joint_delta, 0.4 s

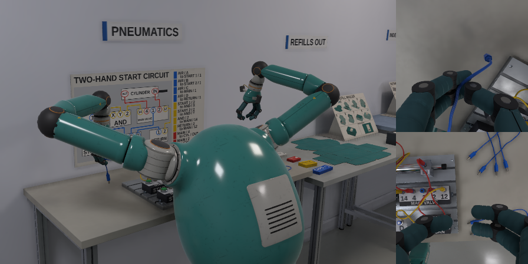R joints 89 136 -39 121 125 -86 112, 345 -418 1103, 29 0 -96, 0 -100 0, 22, tips 0 -20 130, 12 19 131, -12 18 130. L joints 126 79 -82 111 -69 92 -7, 462 219 993, 0 0 -100, 41 -91 0, 0, tips 0 -2 141, 12 4 143, -12 3 143. Torso joints 393. Base. Camera -955 918 1489, 75 -62 -24, -63 -78 2

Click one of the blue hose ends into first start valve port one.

Rt500500500i500500500m500500500 L499500499500500499515501t500479484i500516490m500517489 B500500500
